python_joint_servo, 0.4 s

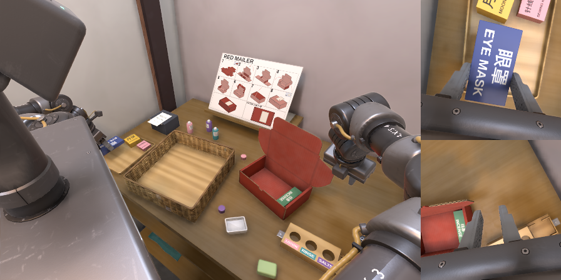R joints 103 9 -108 72 -67 -5 -28, 699 -101 231, 43 1 -90, 4 -100 0, 26. L joints 100 127 -110 105 -59 -8 -97, 169 708 91, 33 11 -94, 31 -95 0, 61. Torso joints 795. Base. Camera 132 -267 751, 42 66 -62, 82 -57 -5
right.servo_j([1.796, 0.161, -1.883, 1.263, -1.164, -0.094, -0.496])
right.gripper.move(0.026)
left.servo_j([1.747, 2.224, -1.926, 1.840, -1.036, -0.131, -1.688])
left.gripper.move(0.061)
torso.move(0.795)
base.move(0.000, 0.000, 0.000)

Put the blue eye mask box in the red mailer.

right.servo_j([1.796, 0.160, -1.883, 1.261, -1.164, -0.093, -0.497])
left.servo_j([1.693, 2.080, -1.787, 2.114, -1.164, -0.212, -1.315])
left.gripper.move(0.059)
